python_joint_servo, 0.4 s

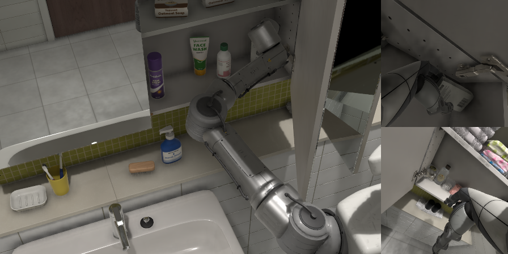R joints 90 75 -48 103 -96 94 -132, 575 -239 1403, 0 0 -100, 100 0 0, 104, tips 9 -10 133, 25 112 135, 7 113 135, -11 113 131. L joints 95 46 -79 86 60 -47 31, 840 57 1336, 43 7 -90, -71 64 -29, 52, tips 13 -17 134, 25 -85 135, 6 -85 135, -11 -86 131. Torso joints 859. Camera -566 645 2489, 68 -16 -71, -25 -97 -3
right.servo_j([1.569, 1.307, -0.837, 1.804, -1.684, 1.634, -2.296])
right.gripper.move(0.104)
right.move_thumb(0.009, -0.010, 0.133)
right.move_index(0.025, 0.112, 0.135)
right.move_middle(0.007, 0.113, 0.135)
right.move_ring(-0.011, 0.113, 0.131)
left.servo_j([1.659, 0.796, -1.374, 1.496, 1.042, -0.815, 0.545])
left.gripper.move(0.052)
left.move_thumb(0.013, -0.017, 0.134)
left.move_index(0.025, -0.085, 0.135)
left.move_middle(0.006, -0.085, 0.135)
left.move_ring(-0.011, -0.086, 0.131)
torso.move(0.859)

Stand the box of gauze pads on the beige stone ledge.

left.servo_j([1.659, 0.796, -1.373, 1.496, 1.040, -0.814, 0.546])
left.gripper.move(0.040)
left.move_thumb(0.014, -0.022, 0.134)
left.move_index(0.025, -0.078, 0.135)
left.move_middle(0.006, -0.078, 0.135)
left.move_ring(-0.011, -0.079, 0.131)
